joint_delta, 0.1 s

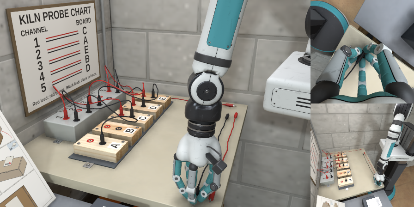R joints -57 35 131 28 10 36, 258 339 17, -2 12 -99, 99 -12 -3, 16, tips 0 -14 147, 18 -7 147, 9 12 147, -11 15 147, -20 -7 147. Torso joints 767. Base. Camera 34 858 468, 50 -78 -38, -84 -54 0

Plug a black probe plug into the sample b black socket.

R503514502557488437496t500501500i501501500m496495499r500501499l501500500 T499 B500500500
